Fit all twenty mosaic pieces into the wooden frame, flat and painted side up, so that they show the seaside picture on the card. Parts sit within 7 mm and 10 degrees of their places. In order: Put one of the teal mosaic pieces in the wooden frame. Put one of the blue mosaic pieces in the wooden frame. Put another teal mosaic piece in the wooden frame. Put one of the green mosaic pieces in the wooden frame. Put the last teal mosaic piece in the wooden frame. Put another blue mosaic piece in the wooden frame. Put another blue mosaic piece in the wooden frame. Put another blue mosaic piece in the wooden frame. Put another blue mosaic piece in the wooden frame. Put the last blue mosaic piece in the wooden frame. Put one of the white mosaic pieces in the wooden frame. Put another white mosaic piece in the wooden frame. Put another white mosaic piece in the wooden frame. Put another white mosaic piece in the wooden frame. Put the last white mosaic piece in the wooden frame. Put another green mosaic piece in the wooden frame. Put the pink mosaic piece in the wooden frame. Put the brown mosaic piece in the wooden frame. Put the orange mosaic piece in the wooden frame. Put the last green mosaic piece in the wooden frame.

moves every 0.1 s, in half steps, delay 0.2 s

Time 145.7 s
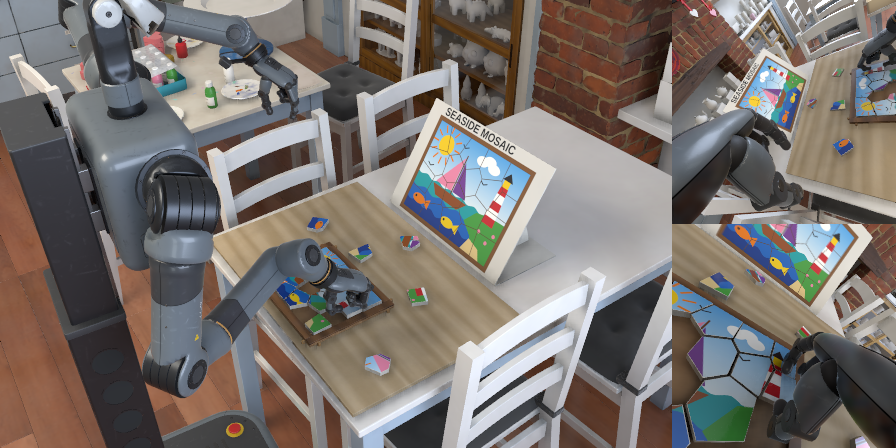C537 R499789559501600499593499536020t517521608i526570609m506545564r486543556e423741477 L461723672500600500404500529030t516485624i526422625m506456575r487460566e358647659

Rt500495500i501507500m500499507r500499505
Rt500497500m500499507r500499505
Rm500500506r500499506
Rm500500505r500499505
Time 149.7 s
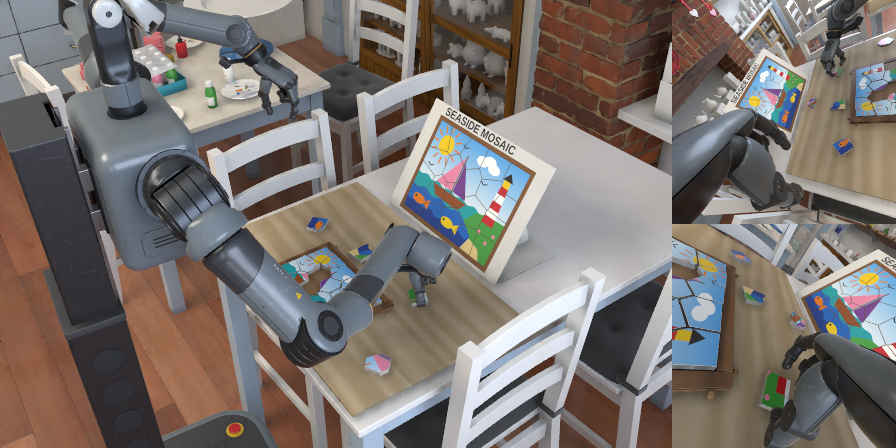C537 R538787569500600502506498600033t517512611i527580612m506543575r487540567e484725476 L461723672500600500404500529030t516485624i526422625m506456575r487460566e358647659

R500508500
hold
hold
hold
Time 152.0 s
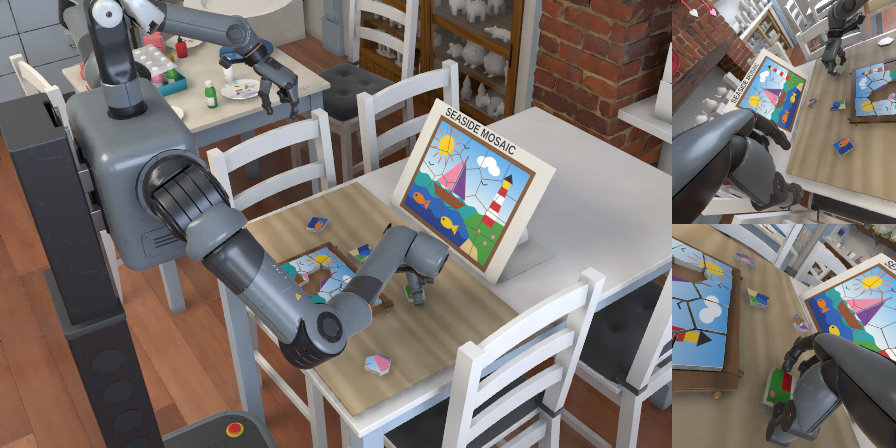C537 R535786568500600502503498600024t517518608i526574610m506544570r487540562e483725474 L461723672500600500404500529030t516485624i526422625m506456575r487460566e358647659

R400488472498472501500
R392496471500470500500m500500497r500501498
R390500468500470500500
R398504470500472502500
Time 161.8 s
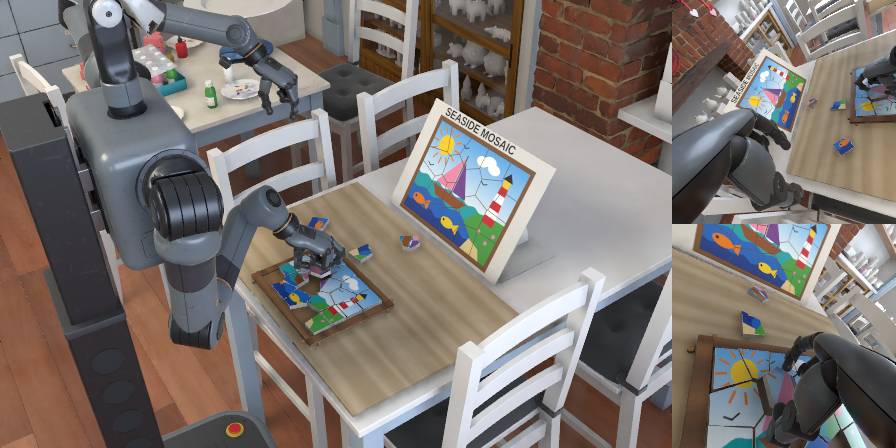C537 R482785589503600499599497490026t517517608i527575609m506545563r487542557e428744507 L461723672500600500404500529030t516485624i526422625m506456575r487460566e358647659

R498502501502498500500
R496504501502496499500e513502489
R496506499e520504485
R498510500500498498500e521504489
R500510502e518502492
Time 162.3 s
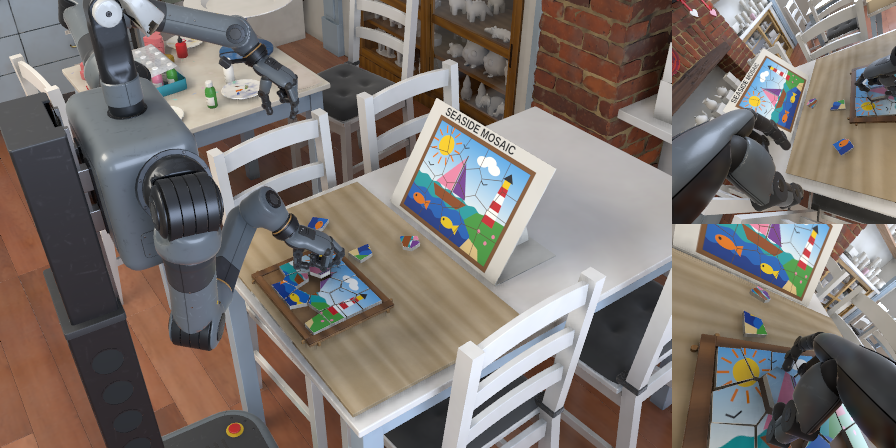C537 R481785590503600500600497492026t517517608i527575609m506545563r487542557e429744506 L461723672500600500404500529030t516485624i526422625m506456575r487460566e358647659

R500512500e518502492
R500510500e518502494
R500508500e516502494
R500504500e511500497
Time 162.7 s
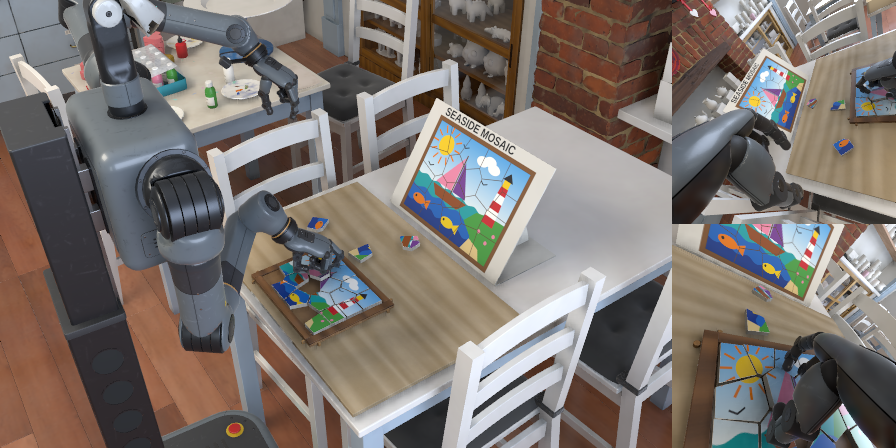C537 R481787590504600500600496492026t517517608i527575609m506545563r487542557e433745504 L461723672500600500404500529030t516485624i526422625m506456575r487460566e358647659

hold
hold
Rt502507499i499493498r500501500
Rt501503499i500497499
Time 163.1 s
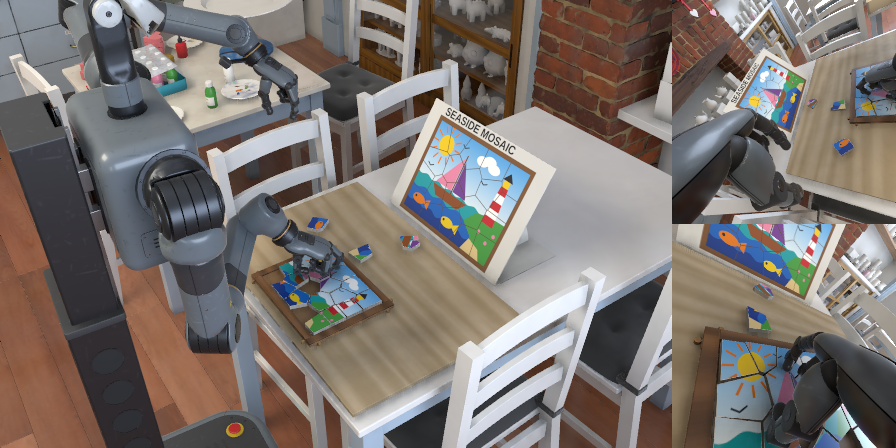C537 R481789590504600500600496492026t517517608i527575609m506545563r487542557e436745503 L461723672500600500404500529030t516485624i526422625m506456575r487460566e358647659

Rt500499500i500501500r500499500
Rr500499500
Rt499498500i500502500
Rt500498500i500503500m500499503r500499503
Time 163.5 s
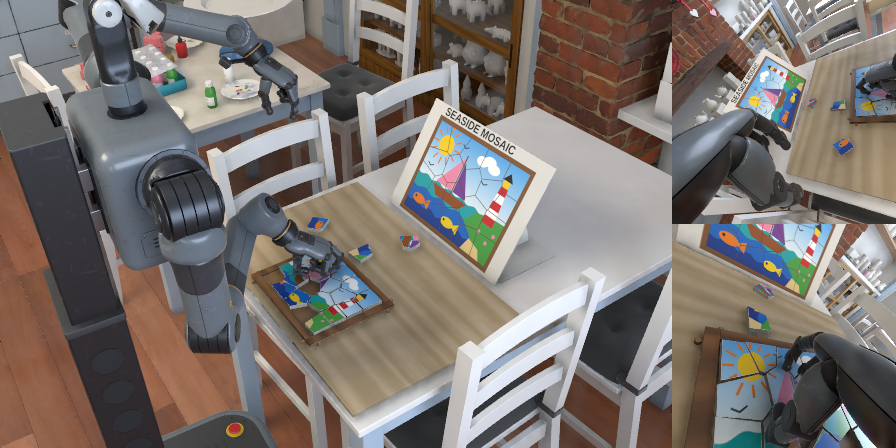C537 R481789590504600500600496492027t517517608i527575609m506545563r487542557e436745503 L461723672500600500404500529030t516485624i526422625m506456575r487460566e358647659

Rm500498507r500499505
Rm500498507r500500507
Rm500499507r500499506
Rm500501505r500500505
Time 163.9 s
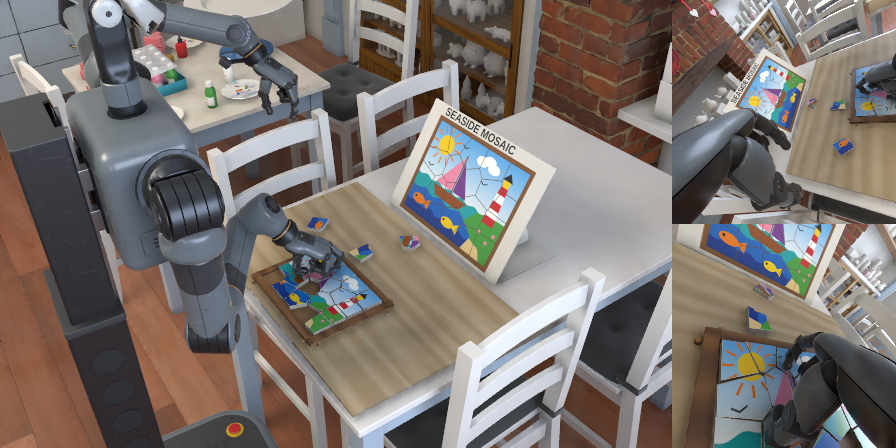C537 R481789590504600500600496492029t517515608i527578609m506543568r487541560e436745503 L461723672500600500404500529030t516485624i526422625m506456575r487460566e358647659

Rm500501504
hold
hold
R500494500
R500488500
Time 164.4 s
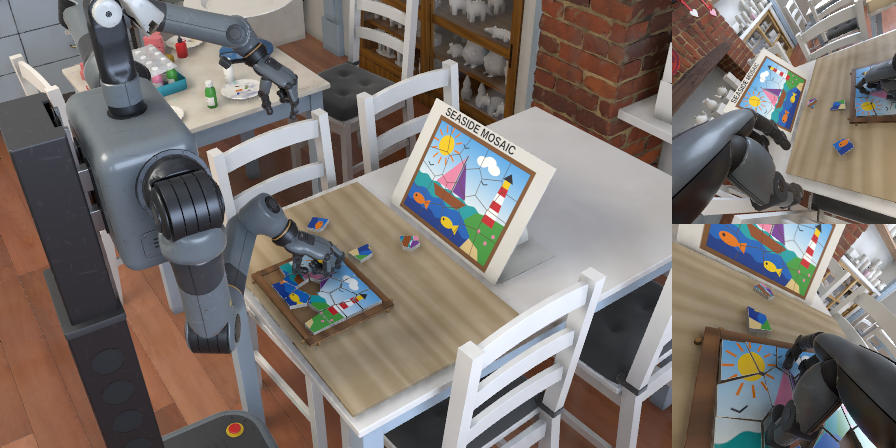C537 R481789590504600500600496492030t517515608i527578609m506544574r487541566e436745503 L461723672500600500404500529030t516485624i526422625m506456575r487460566e358647659

R508482502
R520478509
R544478522500498500500
R566482531e560494532
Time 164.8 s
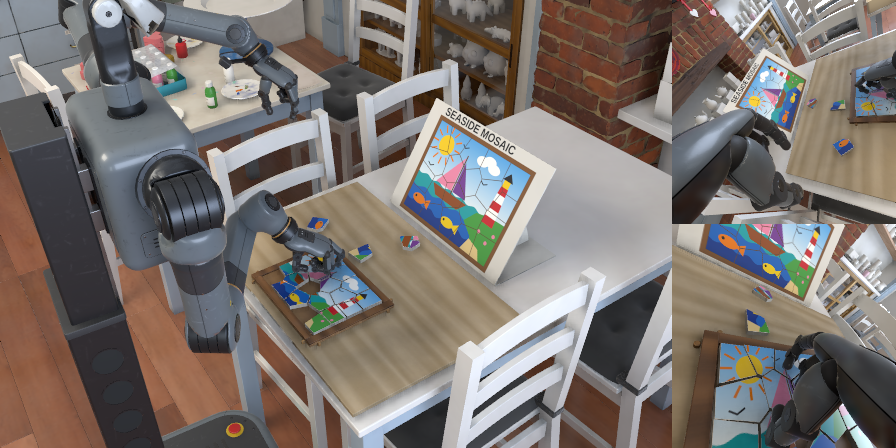C537 R482786590504600500600496492030t517515608i527578609m506544575r487541566e436745504 L461723672500600500404500529030t516485624i526422625m506456575r487460566e358647659

R584490542500498502500e583488540
R597496547e596478543
R601500550e603468543
R603500549500498500500e605458543
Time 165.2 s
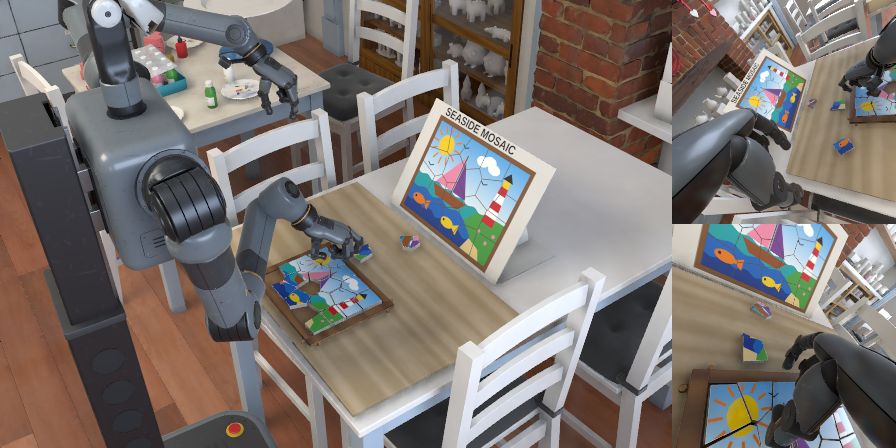C537 R495783597504600500600496493030t517515608i527578609m506544575r487541566e447743511 L461723672500600500404500529030t516485624i526422625m506456575r487460566e358647659

R603500549e585454548
R603502549502498500500e562452557
R592506546
R580512541500498500500e535450556
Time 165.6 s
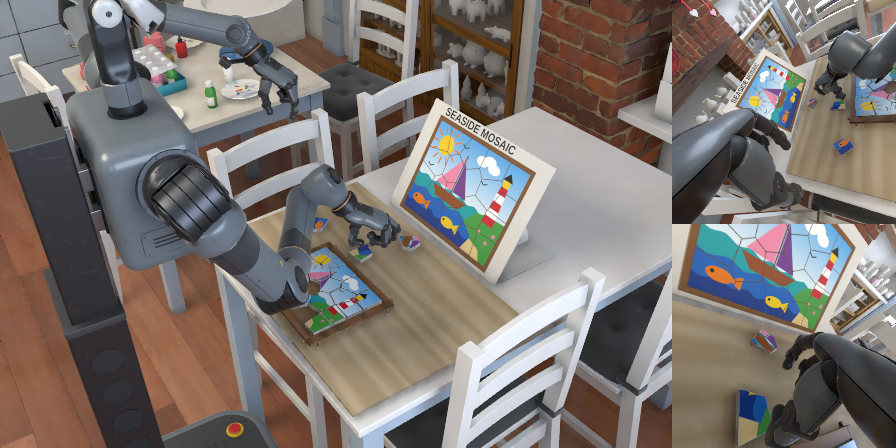C537 R518783608503600499600497494030t517515608i527578609m506544575r487541566e468735521 L461723672500600500404500529030t516485624i526422625m506456575r487460566e358647659

R559514529e532454543
R539512518502498500500e527466525
R519508507e514482510
R506502501
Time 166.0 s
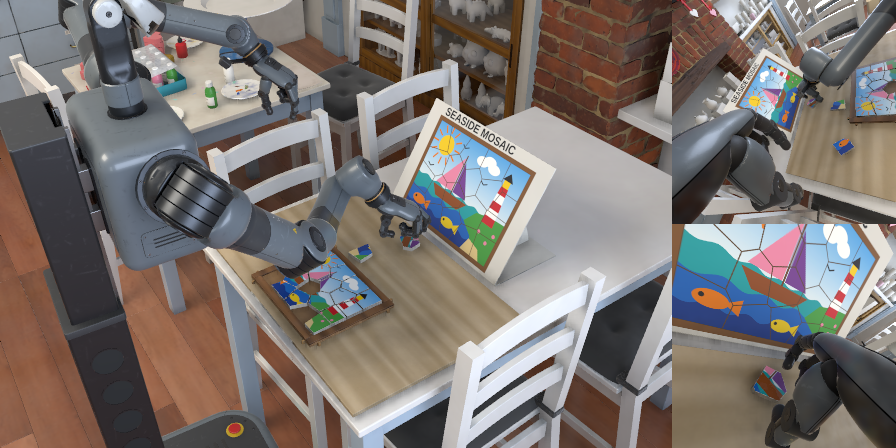C537 R535785616502600499600498495030t517515608i527578609m506544575r487541566e476724534 L461723672500600500404500529030t516485624i526422625m506456575r487460566e358647659

R500500500
hold
Rt500499501i500501501
R500504498
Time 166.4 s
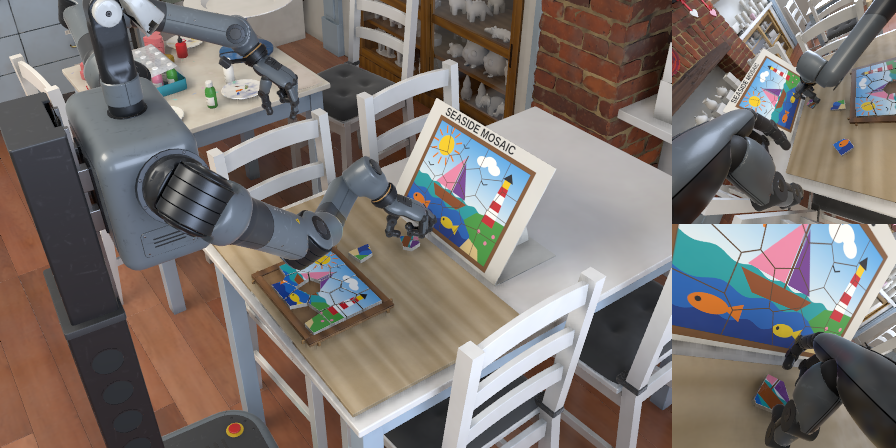C537 R538785618502600500600498496030t517515608i527578609m506544575r487541566e478721535 L461723672500600500404500529030t516485624i526422625m506456575r487460566e358647659

R500510498
R500516498
R500520498e501498502
R500520500e505496503
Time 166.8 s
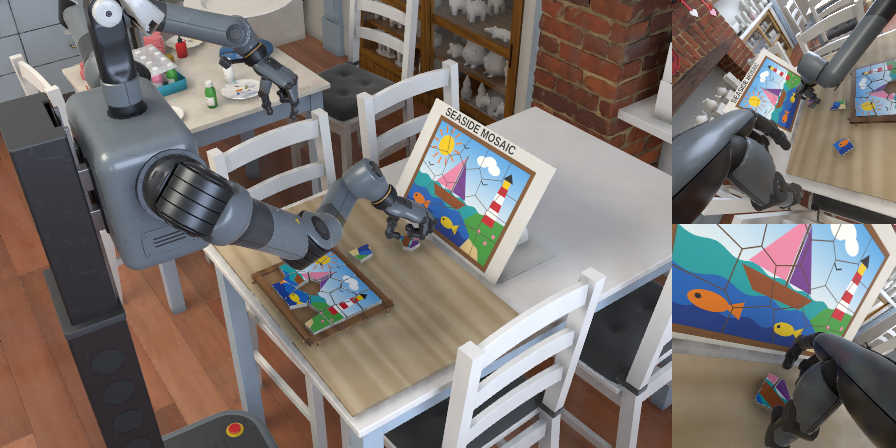C537 R538787617502600500600498496031t517514609i527579610m506544575r487541566e478722535 L461723672500600500404500529030t516485624i526422625m506456575r487460566e358647659

R500516500e503496503
R500508500e501496502
R500504500
hold
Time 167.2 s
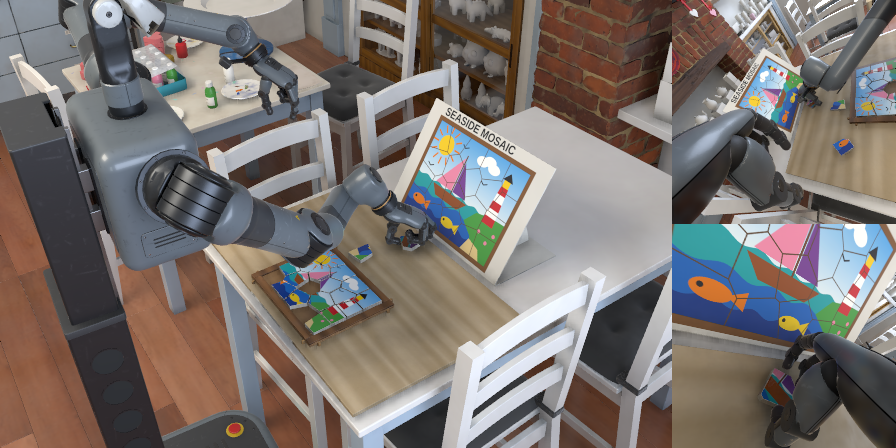C537 R538791617502600500600498496031t517514609i527579610m506544575r487541566e478721536 L461723672500600500404500529030t516485624i526422625m506456575r487460566e358647659

hold
Rt501502499i500498499
Rt501505499i500495499
hold
Rt500505499i500496499
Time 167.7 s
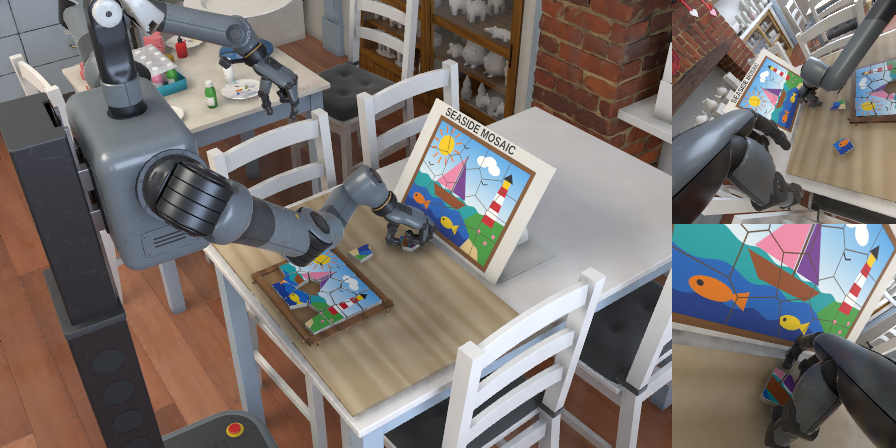C537 R538791617502600500600498496030t517515608i527578610m506544575r487541566e478721537 L461723672500600500404500529030t516485624i526422625m506456575r487460566e358647659

Rt500504500i500495500
Rt500499500i500497500
Rt500500499i500498499
Rt500502499i500497498m500500498r500500498
Rm500500497r500500497
R500494500t500504500i500497500
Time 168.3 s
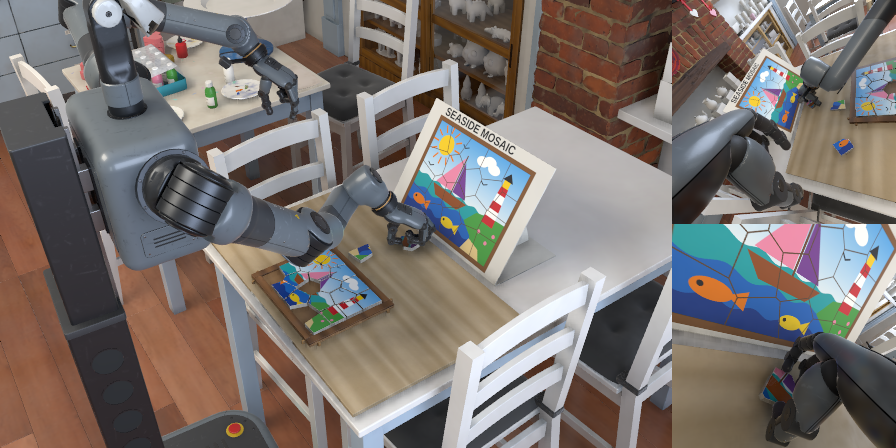C537 R538791617502600500600498496024t517518608i526573609m506544575r487541566e478721537 L461723672500600500404500529030t516485624i526422625m506456575r487460566e358647659

R500486498m500500497r500500497
R491478494500496500500t501504499i500496499m500500497r500500497
R479472486500490500500t501505499i500495499m500500497
R454470472500480500500t501506499i500494498m500500497r500501498
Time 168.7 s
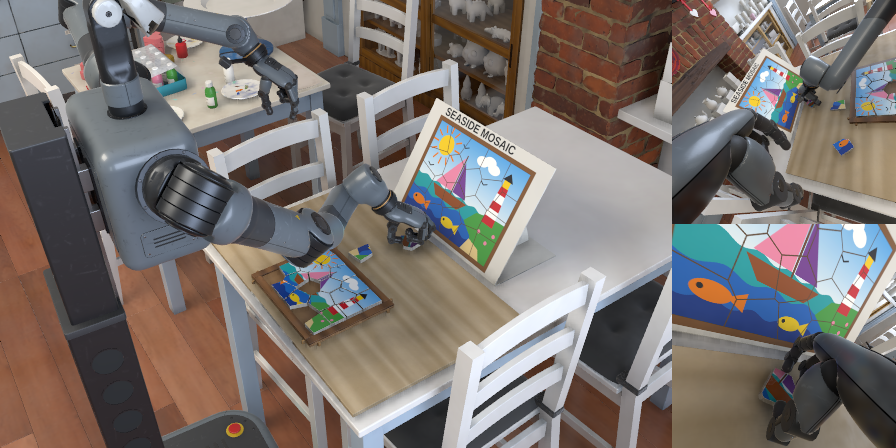C537 R538790617502600500600498496023t517519608i526573609m506544571r487541563e479721536 L461723672500600500404500529030t516485624i526422625m506456575r487460566e358647659

R431470456500472500500t500507499i499493498m500500497r500501498
R408480440500464500500m500500497r500501497e500540385
R394492432500458500500t501508498m500500497e496532379
R388500430500456502500e488524384
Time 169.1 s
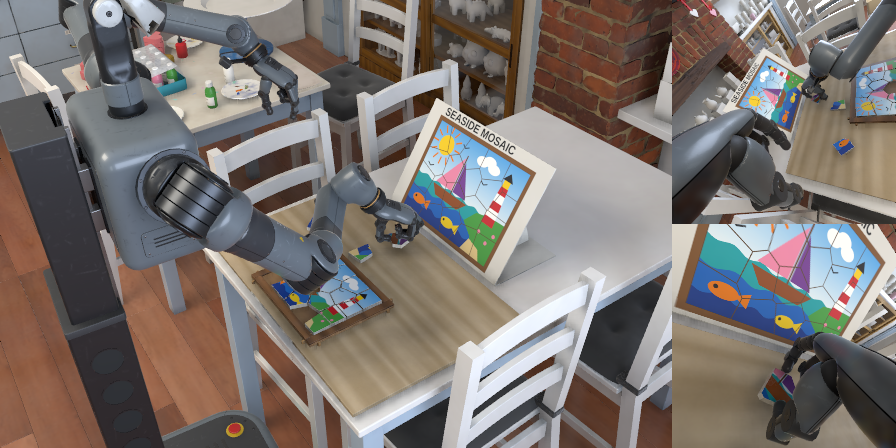C537 R528784612502600501600498510022t517519608i526572609m506544568r487541560e480728521 L461723672500600500404500529030t516485624i526422625m506456575r487460566e358647659

R388500430500454502500i499492497m500501498r500501498e487512389
R388500430498454501500e487500396
R387502432498454501500e486492401
R396506437500458502500e487488414
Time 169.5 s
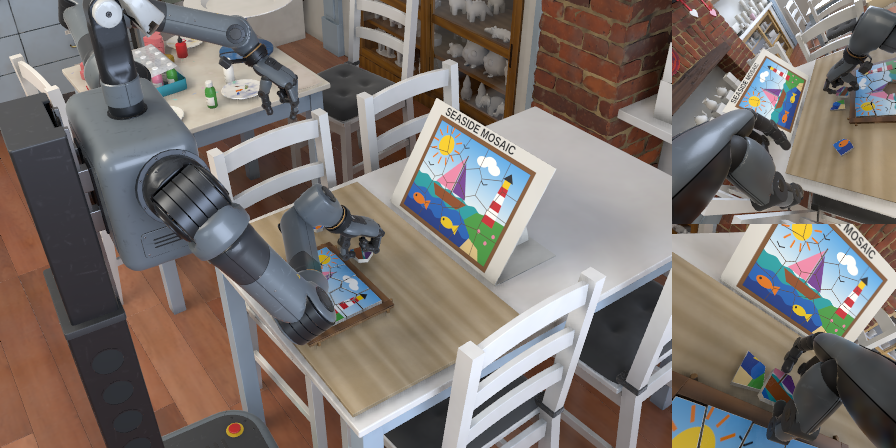C537 R505782597503600502591497541022t517519608i526572609m506544565r487542558e478733495 L461723672500600500404500529030t516485624i526422625m506456575r487460566e358647659

R409510444500464502500e490484427
R432512458500474502500
R457512475500482502500
R478508488
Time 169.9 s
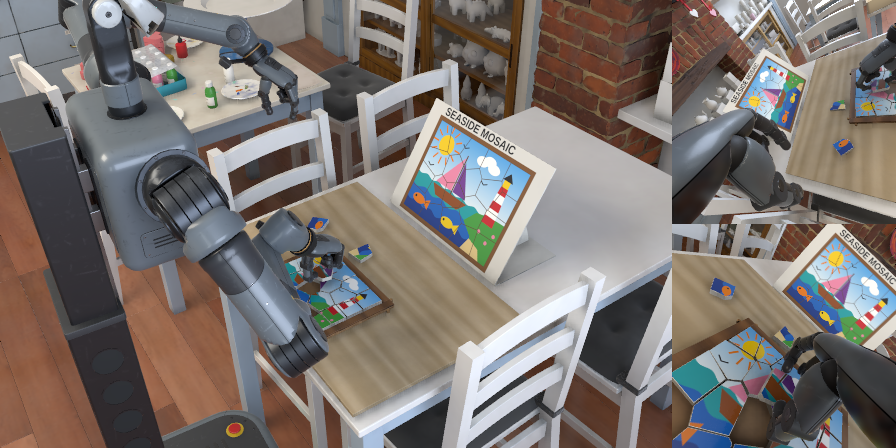C537 R483783583502600501574497567023t517519608i526572609m506545564r486543556e476731476 L461723672500600500404500529030t516485624i526422625m506456575r487460566e358647659

hold
hold
hold
R502502499498498500500
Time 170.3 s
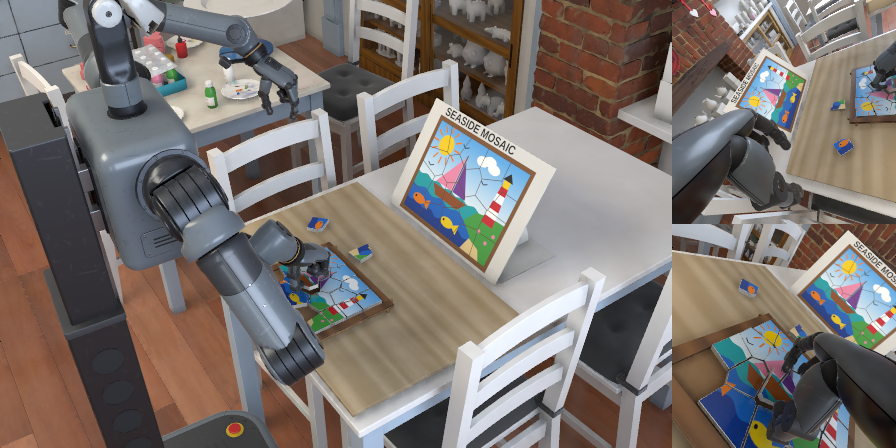C537 R477785579501600501569498573023t517519608i526572609m506545564r486543556e474730471 L461723672500600500404500529030t516485624i526422625m506456575r487460566e358647659

R502504499
R502506499500498500500
R500508500
R500510500
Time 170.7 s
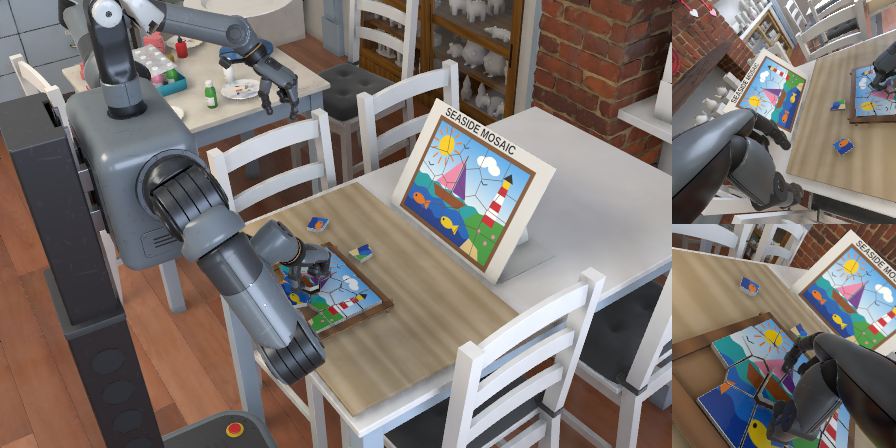C537 R477785579502600501568498573023t517519608i526572609m506545564r486543556e475730472 L461723672500600500404500529030t516485624i526422625m506456575r487460566e358647659

R500512500
R500510500
R500508500
R500506500
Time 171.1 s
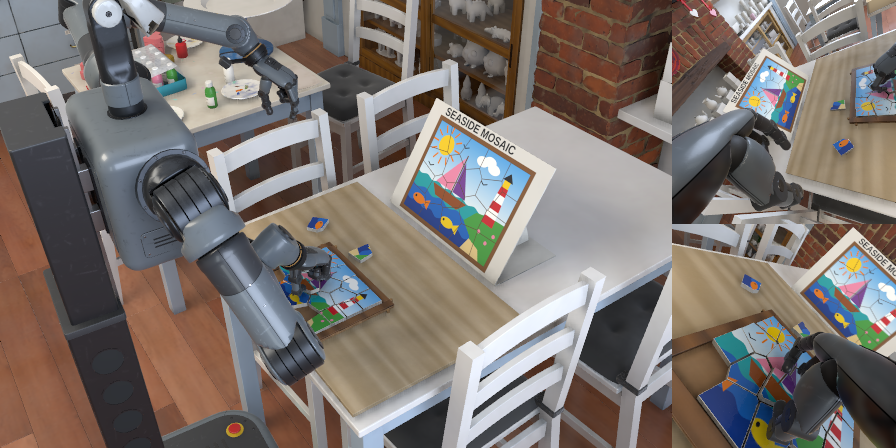C537 R478788579501600501568498574023t517519608i526572609m506545564r486543556e474730472 L461723672500600500404500529030t516485624i526422625m506456575r487460566e358647659

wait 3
Rt501504499i500496499
Rt500501500i500499500
Rt500499500i500501500
Rt500498500i500502500
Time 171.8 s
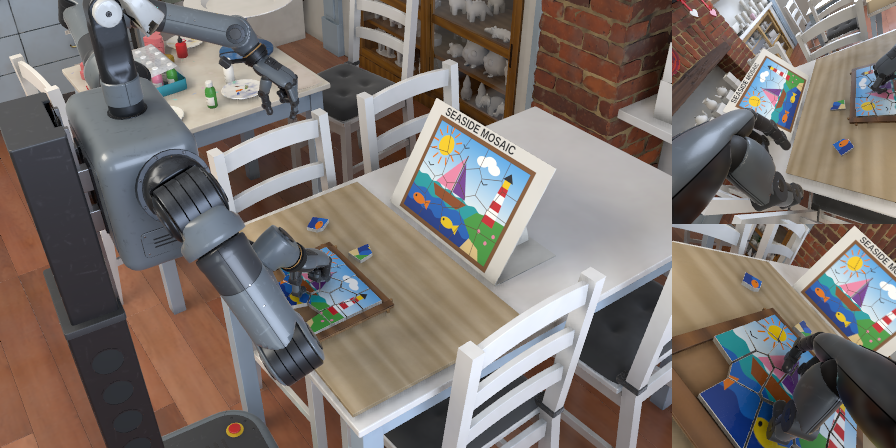C537 R478789579501600501568498574023t517519608i526572609m506545564r486543556e474730472 L461723672500600500404500529030t516485624i526422625m506456575r487460566e358647659

Rt500497500i500503500
Rt500496500i500505500m500499504r500498504
Rm500498507r500497506
Rm500498508r500498507
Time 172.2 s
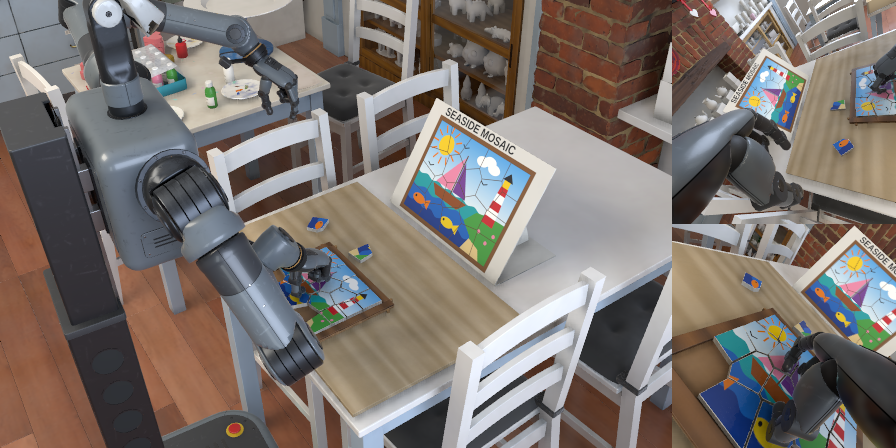C537 R478789579501600501568498574026t517517608i527575609m506545564r486543556e474730472 L461723672500600500404500529030t516485624i526422625m506456575r487460566e358647659

Rm500500506r500499506
Rm500501504r500500504
Rm500501503r500500503
hold
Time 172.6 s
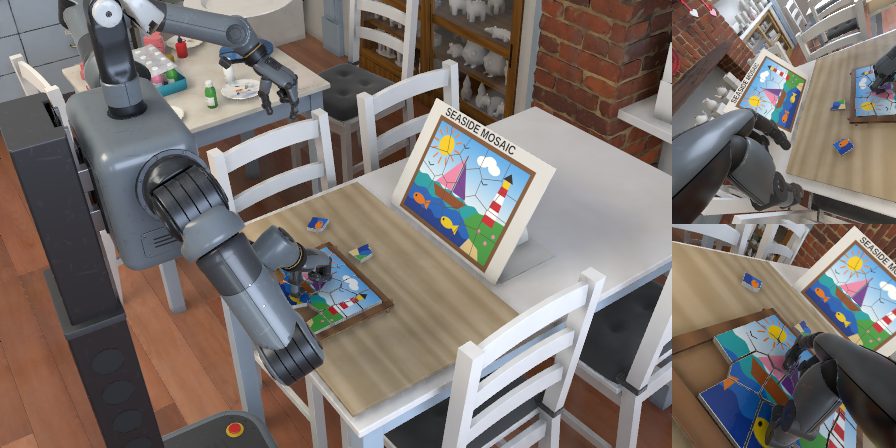C537 R478789579501600501568498574029t517515608i527578609m506543572r487540564e474730472 L461723672500600500404500529030t516485624i526422625m506456575r487460566e358647659

hold
R500498500
R500494500
R500490500
R500484506
R502478517500498500500
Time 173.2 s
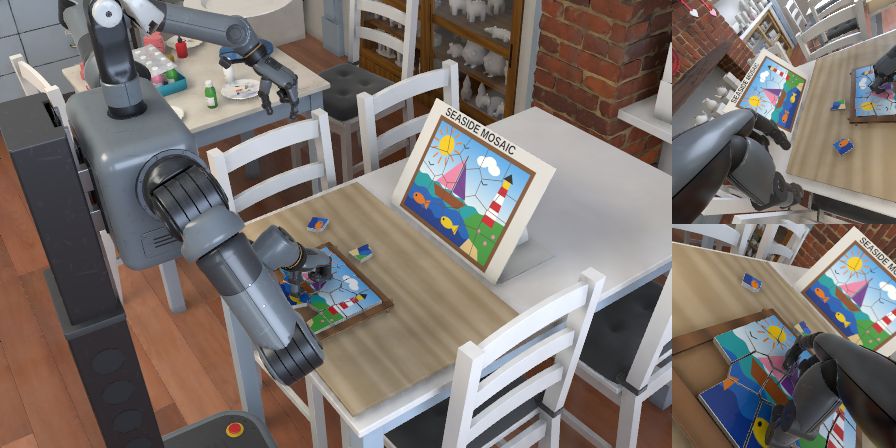C537 R477788579501600501568498574030t517515608i527578609m506544575r487540567e474730472 L461723672500600500404500529030t516485624i526422625m506456575r487460566e358647659

R502478540500496500500
R504480565500494500500e522510561
R505486588500492500500e524510583
R504494604500490500500e519508598
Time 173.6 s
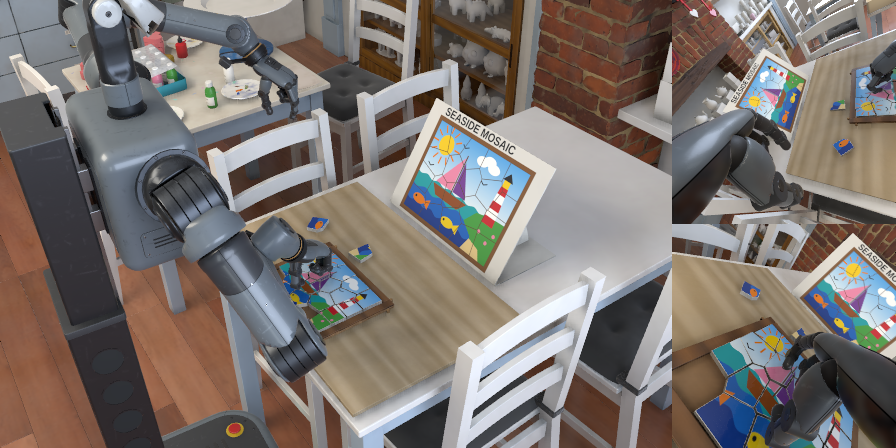C537 R478784583501600501566498575030t517515608i527578609m506544575r487540567e475731475 L461723672500600500404500529030t516485624i526422625m506456575r487460566e358647659

R507498611500488500500
R506498613500488500500
R506498615502490499500
R506500613502490499500
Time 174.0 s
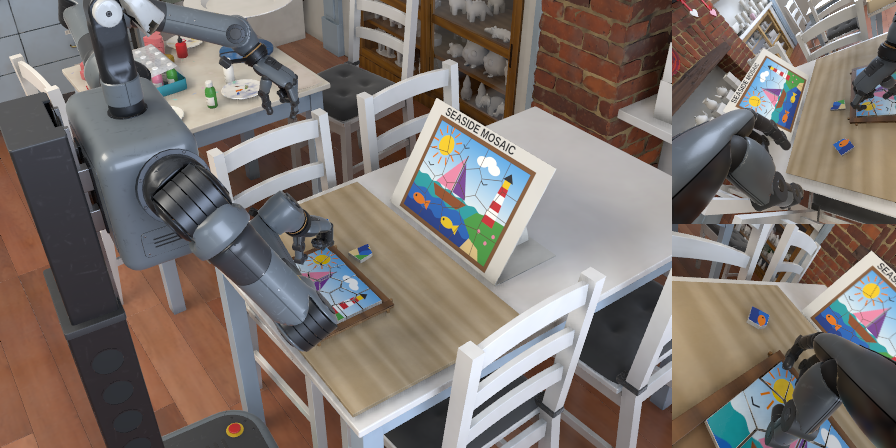C537 R479783605501600500561499579030t517515608i527578609m506544575r487540567e480732496 L461723672500600500404500529030t516485624i526422625m506456575r487460566e358647659

R506506607502490500500e496478598
R507512595502492500500e492476589
R506514576502492499500e486480571
R504510549e488486547
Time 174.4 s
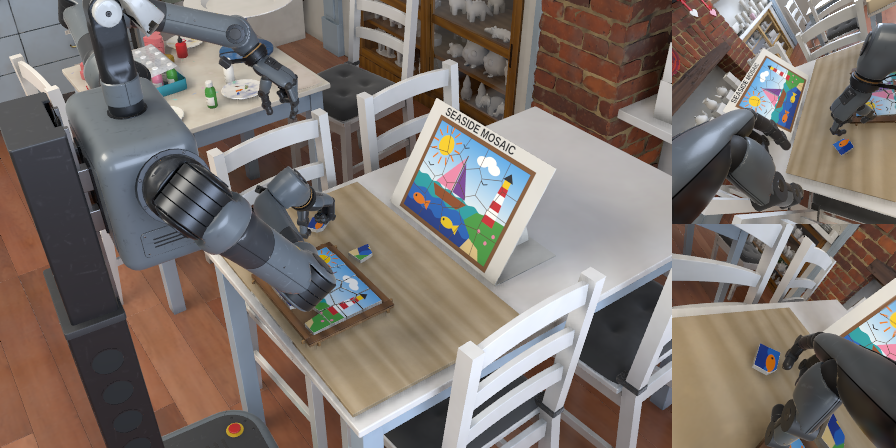C537 R480783629501600500555499584030t517515608i527578609m506544575r487540567e479729519 L461723672500600500404500529030t516485624i526422625m506456575r487460566e358647659

R502506523502498500500
R502504507
hold
hold
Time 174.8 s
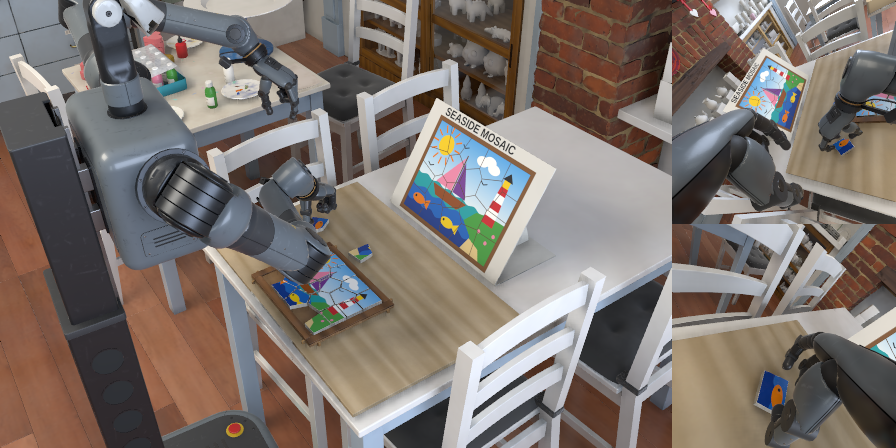C537 R481785641501600501551499586030t517515608i527578609m506544575r487540567e477726530 L461723672500600500404500529030t516485624i526422625m506456575r487460566e358647659

R500500500
R500502500t500496504i500503504
R500508500
R500514500
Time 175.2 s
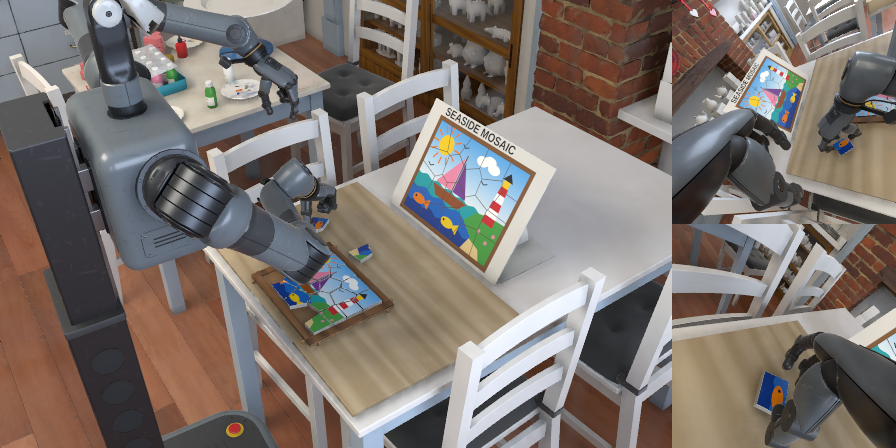C537 R481786642501600501551498586030t517515608i527578610m506544575r487540567e477726530 L461723672500600500404500529030t516485624i526422625m506456575r487460566e358647659

R500518500i500501501
R500520498
R500518500
R500512500
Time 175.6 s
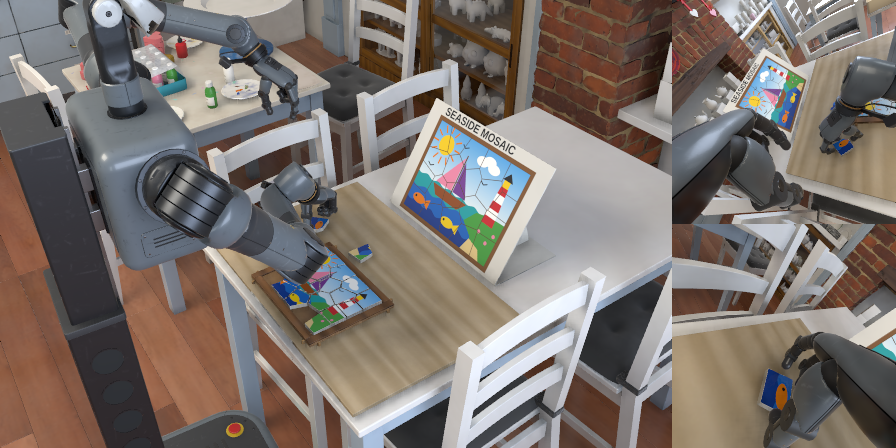C537 R481789642501600501551498586035t517511612i527581614m506544575r487540567e476726531 L461723672500600500404500529030t516485624i526422625m506456575r487460566e358647659

R498506500
hold
R500500500
hold
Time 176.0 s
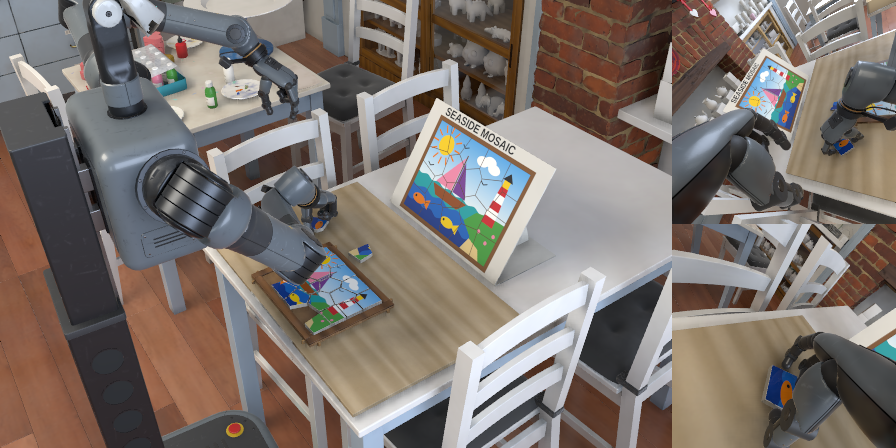C537 R481791642501600501551498586035t517511612i527582614m506544575r487540567e475727531 L461723672500600500404500529030t516485624i526422625m506456575r487460566e358647659

Rt500505495i499495495
hold
Rt500505496i500495496
Rt500504499i500496499
Rt500505500i499495500
Rt500501500i500499500
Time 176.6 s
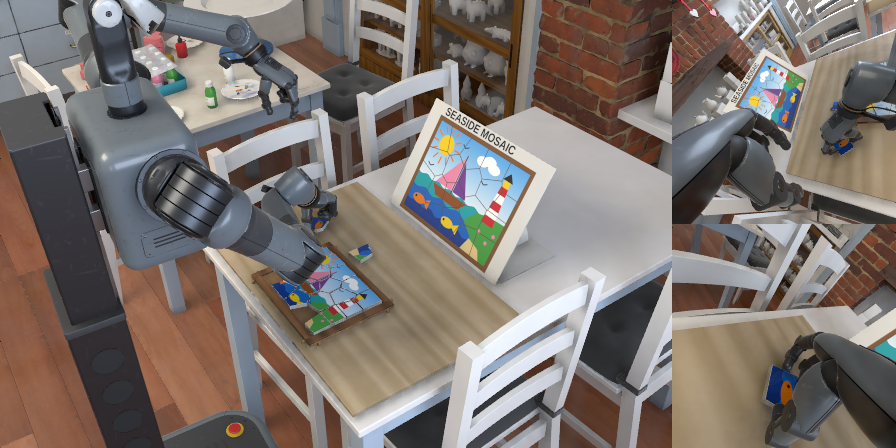C537 R481791642501600501551498586027t517516607i527576609m506544575r487540567e474727531 L461723672500600500404500529030t516485624i526422625m506456575r487460566e358647659

Rt501503499i500497499m500500499r500500499
Rt501505499i500495498m500500497r500500497
R500496500t501506499
R500488500t501507499i500493498m500500497r500500497
R498480493502496499500t501508499m500500497r500500497
R490474481502492500500i500492498m500500497r500500497
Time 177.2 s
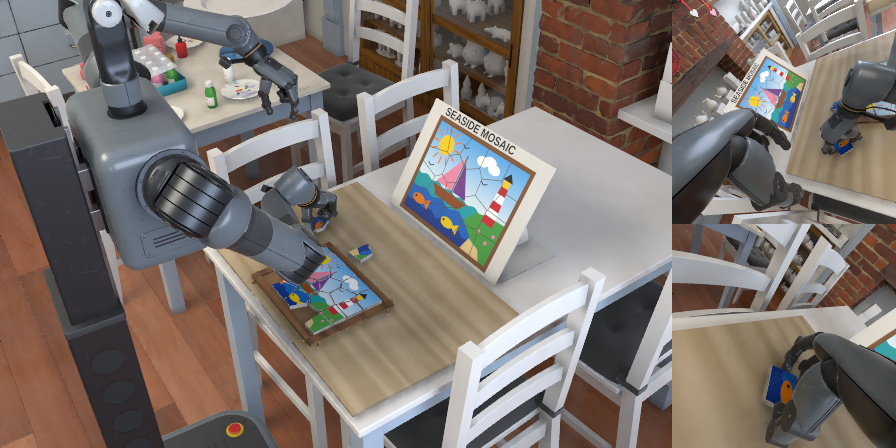C537 R481791642501600501551498586026t517517608i527576609m506544572r487540564e475727531 L461723672500600500404500529030t516485624i526422625m506456575r487460566e358647659

R482470458500482500500t501508498m500500497r500500497
R468468432500468500500
R457478409498456500500m500500497r500501497e552494408
R447490392498448501500e554482400
